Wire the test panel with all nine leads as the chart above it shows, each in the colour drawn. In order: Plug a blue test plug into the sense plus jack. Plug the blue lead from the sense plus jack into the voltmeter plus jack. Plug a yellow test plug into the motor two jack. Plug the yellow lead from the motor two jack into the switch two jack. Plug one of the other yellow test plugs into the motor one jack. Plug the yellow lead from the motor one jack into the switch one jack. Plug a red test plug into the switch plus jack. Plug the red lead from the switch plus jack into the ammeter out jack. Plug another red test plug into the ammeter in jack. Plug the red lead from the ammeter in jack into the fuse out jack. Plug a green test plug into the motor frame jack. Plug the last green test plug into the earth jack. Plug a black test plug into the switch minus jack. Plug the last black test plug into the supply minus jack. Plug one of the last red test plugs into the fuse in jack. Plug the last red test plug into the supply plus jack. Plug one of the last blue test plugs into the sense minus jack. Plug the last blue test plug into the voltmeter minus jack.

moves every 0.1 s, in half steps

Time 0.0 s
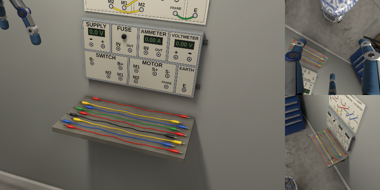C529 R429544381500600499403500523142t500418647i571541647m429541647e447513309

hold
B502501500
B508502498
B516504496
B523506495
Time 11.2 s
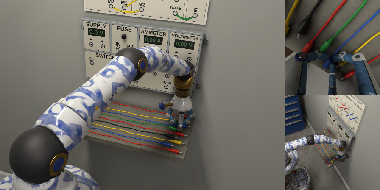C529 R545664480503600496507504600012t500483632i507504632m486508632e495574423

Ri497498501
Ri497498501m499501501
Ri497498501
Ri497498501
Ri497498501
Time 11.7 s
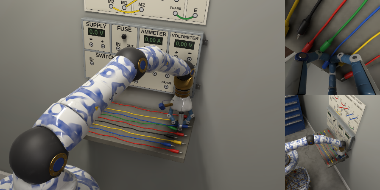C529 R545664480503600496508504600007t500484632i502501632m486508632e494574423

Rt500502499i499499499m502499499
Rt500505498i496498496m506497497
Rt500507497i494497495m508495496
hold
hold
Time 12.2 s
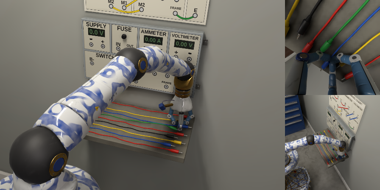C529 R545664480503600496508504600003t500486631i501501631m490506630e495574423

Rm505497497
hold
R500504500
R498500501
R496494500
R489480496500498500500t500506497i493496495
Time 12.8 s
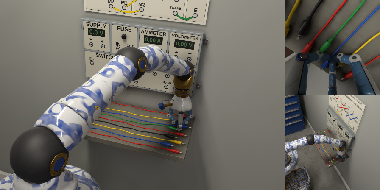C529 R545664480503600496507504600002t500486631i501501631m490506630e494573423

R482466491502492499500t500504499i495497497m503498499
R474458484505484497500t500502499i497498498m501500500
R467454478507474496500t500503499i497498498m501499500
R461452470507468496500i496497498e463412469
R461452466507464496500t500504498i496497497m503498498
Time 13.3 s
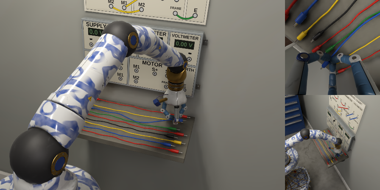C529 R537653474506600502487498599003t500486633i501502632m489506632e487555418

R461452466509462496500t500505497i495496496m504497497
R460454469509460496500i494495495m505497497
R461456475509462496500t500506496i493495494m506497496
R462460483508462494500t500507496i492495494m506496496
R464466495507462492500t500506497i493495495m505497497
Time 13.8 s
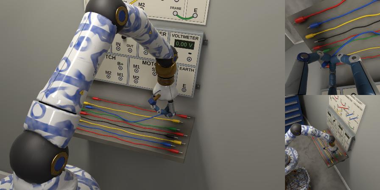C529 R527641469508599514454492588002t500487632i501501632m490506631e481537406

R467470505506462490500t500505497i494496495m504498497
R469472513505462488500t500506497i493495495m505497497
R467472514505462488500t500507496i492495493m506496496
R467472514507464487500t500506497i493495495m505497497
R468472516508464489500t500507496i492494493m506496496
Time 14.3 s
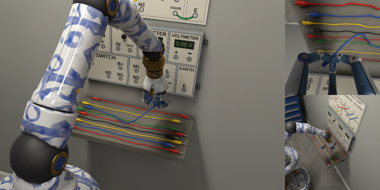C529 R519634472513596523426493567002t500487633i501502633m490506631e476530399

R468472516508462489500m507496496
R468472516508462489500t500506496i492494494m506497496
R468472516507464487500t500507496i491494493m507496496
R471476519507464487500
R479480526506468490500t500506496i492494494m506497496
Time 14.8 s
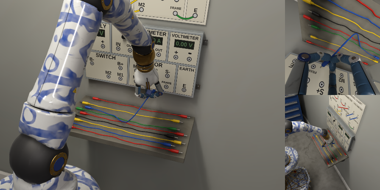C529 R511627477513593534408499539001t500487633i501502633m490506632e473525393

R490484534507474492500t500507496i491494493m507496496
R501490542505480493500i492494493m506497496
R509494545504486494500t500505497i494496496m504498498
R509498536t500504497i495496496m503498498
R505500524502496499500
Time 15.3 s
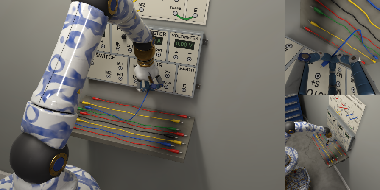C529 R511625487512592538403502526002t500487634i501502633m490506632e476528396

R504500513
hold
hold
hold
R499490503
R499484507499498498500
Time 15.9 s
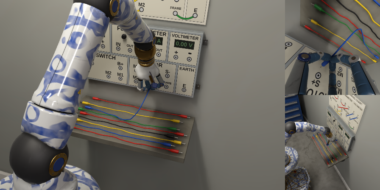C529 R512625489512591539403502525002t500487634i501502633m490506632e476529397

R500476509
R501476511499498498500
R501482511
R501492511
hold
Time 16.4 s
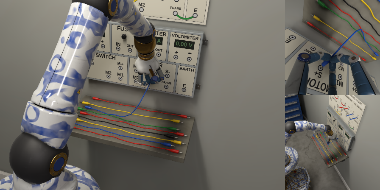C529 R512620491513591538403503524002t500487634i501502633m490506632e476529398

hold
R500500500
hold
hold
R499500503500498500500
R499500507
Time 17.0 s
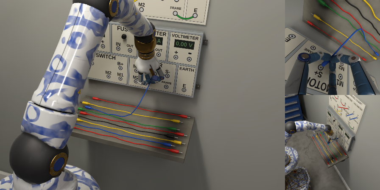C529 R512620492512591539403503523002t500487634i501502633m490506632e476529398

R500502509
R500502509
R502500508
R501500506
R501500506
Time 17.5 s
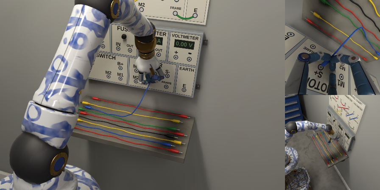C529 R512621494512591538403503523002t500487634i501501633m490506632e476530400

R500500509
R500500509
R499498498t500505497
R501498497m504498497
hold
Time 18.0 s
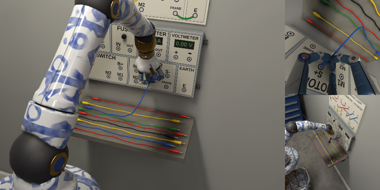C529 R512621495512591539403503523002t500487634i501501633m490506632e476531400

hold
hold
hold
R500496500504500500500
R500494500510500497500
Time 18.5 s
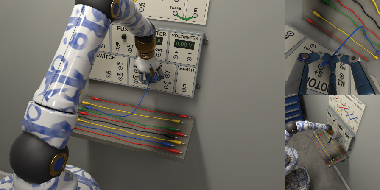C529 R512620495513591541403503523002t500487634i501502633m490506632e476530400

R502492499513500496500
R501492502515500495500t500506497i494496495m505497497
R501492502518498496500t500506496i493495494
R499492503518498496500t500507496m506496496
R501492502513500496500i492494493m507496495
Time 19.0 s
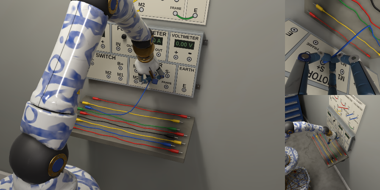C529 R512618495516583553403504523002t500487633i501502634m490506632e476527395

R500496504507500496500t500508495i491493491m508495494
R500498504504500498500
Ri491493492
hold
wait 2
R501500506m507496495
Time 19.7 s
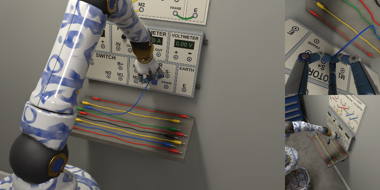C529 R512618495517582555403505524001t500488633i501502633m490506632e475526394

R504500513
R504500518
R504502516
R503500514t500507496
R504502513
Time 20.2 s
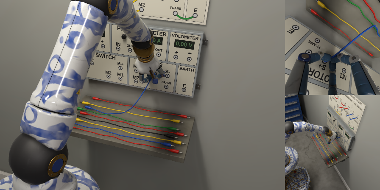C529 R513618496517582555403505524001t500488633i501502633m491506632e476527395

R503502514
hold
R503502514
hold
hold
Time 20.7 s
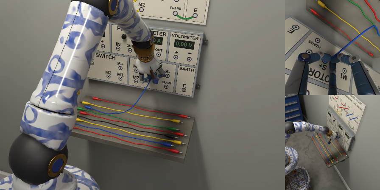C529 R513618497517582555403505524001t500488633i501502633m491506632e476527396

hold
hold
hold
R501502511
R499500512
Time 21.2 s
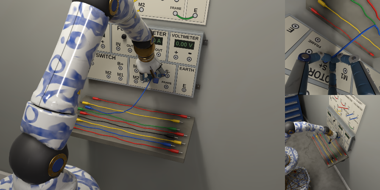C529 R514618498517582555403505524001t500488633i501502633m491506632e476528396

R500500513
hold
hold
R500500513
hold
hold
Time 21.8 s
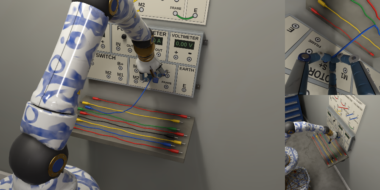C529 R514618498518582555403505524001t500488632i501502633m491506632e476528396

hold
R503502514
hold
hold
R503502514
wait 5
R504500516
hold
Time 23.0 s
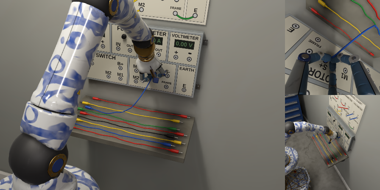C529 R514618498517582555403505524001t500488632i501502633m491506632e476528396

R503500514
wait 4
R503502514
hold
R504504516
hold
R501504515
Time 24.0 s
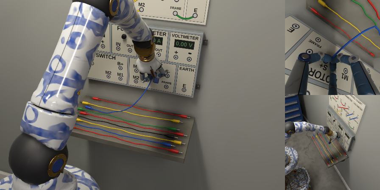C529 R514618498517582555403505524000t500489631i500502633m491507632e476528396

hold
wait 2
R502502513i492494493
R500500509t500502499i498498496m503497497
R500498504t500496501i509504499m497500500
R496492497t500492502i516507500m493503501
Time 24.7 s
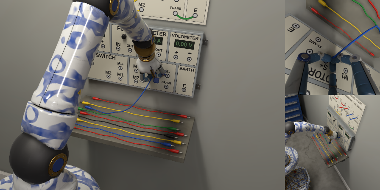C529 R514618498517582555403505524001t500489630i501502632m490507631e476528396

R492486479t500491503i517508501
R488482461t500493502i513506501
R482478442498500501500t500498500i505503500
R476482429496500502500i501501500
R471490427488500504500
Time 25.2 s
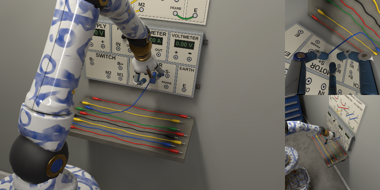C529 R509613485517582554403504524023t500480633i518510632m484510633e472522386

R468498435480500505500t500501500
R467510452473500509500i499500500
R466518463466500512500
R466522472462500512500
R465524475459500512500
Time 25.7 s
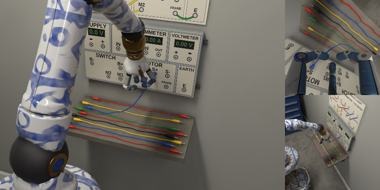C529 R501616473510595531403502523022t500481633i517510632m483510633e469520384

R461526479460500513500
R456526484463498512500
R443530497471498510500
R428532511477500507500
R413536523485500505500
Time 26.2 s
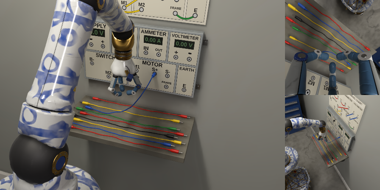C529 R488623471502600506402500522022t500481633i517510632m483510633e469525395

R404540532490500503500
R400542536493500504500
R399540539495500503500
R401540540495498503500
R408540544495498503500
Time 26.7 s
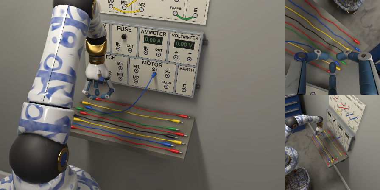C529 R460635481500600498402500521022t500481633i517510632m483510633e462533408

R427540554
R445540565498500501500
R467538572
R482538580
R493536580
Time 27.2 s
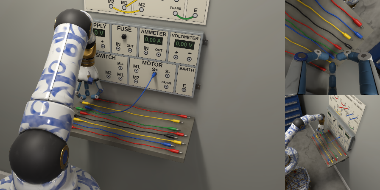C529 R449644497500600495402501521022t500481633i517510632m483510633e457550424

R495532572
R497524553503500501500
R499514534
R499506516
hold
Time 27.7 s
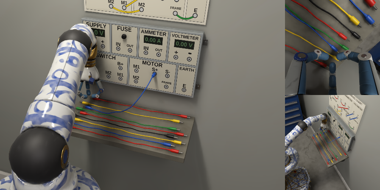C529 R448650509499600496402500521022t500481633i517510632m483510633e455565433

hold
R503498501
hold
R502500499
R504508498
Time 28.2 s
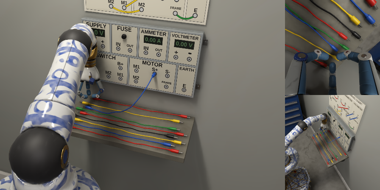C529 R448650509499600496402500521022t500481633i517510632m483510633e455565432

R507518496
R510536493
R513548491501498502500
R513548494
R511544495
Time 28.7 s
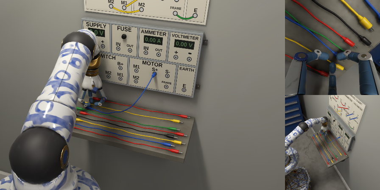C529 R451660507498600497402499520022t500481633i517510632m483510633e457567433

R504534496
R501524497
R500514500
R500508500
R500508500i500499501
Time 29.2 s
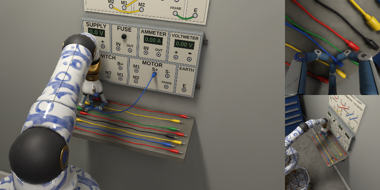C529 R451664507498600497402499520022t500481632i517510632m484510632e458569434

hold
Rt500499501
hold
Rt500501501i498498500m501499501
Rt500504501i496497500m503498501
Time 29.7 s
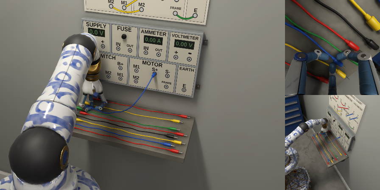C529 R451664507498600497402499520020t500482632i516509632m484509632e458569434

R501506502
Rt500504501i496498500m504498501
Rt500504500i500501500m501499500
R502506499i500501500m499500500
Rt500504500
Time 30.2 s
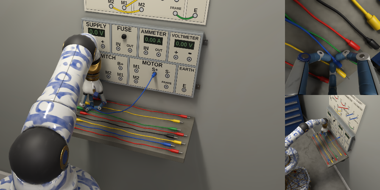C529 R451664507498600497402499520014t500488632i514508633m486509632e458569434

Rt500504501
hold
Rt500504501
Rt500504500
Rt500504500
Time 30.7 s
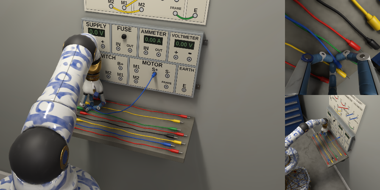C529 R451664507498600497402499520011t500494632i514509633m486509632e458569434

Rt500504500
Rt500504501m499500501
Rt500504501
Rt500500499i498498499m501499500
Rt500502498i494496497m505496498
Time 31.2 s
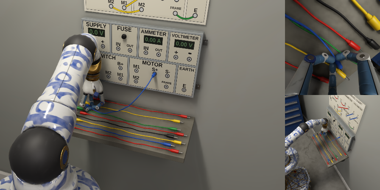C529 R451664507498600497402499520007t500498632i514508632m486508632e458569434

Rt500504496i491494494m508495495
Ri492495495m508495496
hold
hold
hold
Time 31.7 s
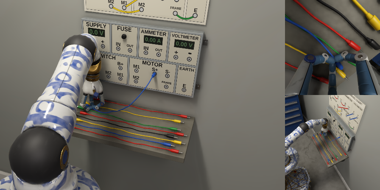C529 R451665507498600497402499520000t500500630i510507630m490505629e458570434

hold
Rt500504498i495496497
hold
hold
Ri494496496
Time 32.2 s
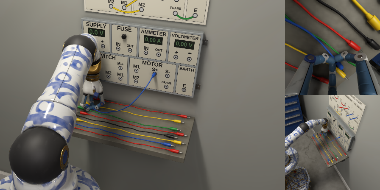C529 R451665507498600497402499520000t500500630i510507631m490506630e458570434

R500500500
R502494499
R507488496
R516474488502504499500t500503498i496496497m504498498
R527462478504510498500t500501500i498498499m502499500
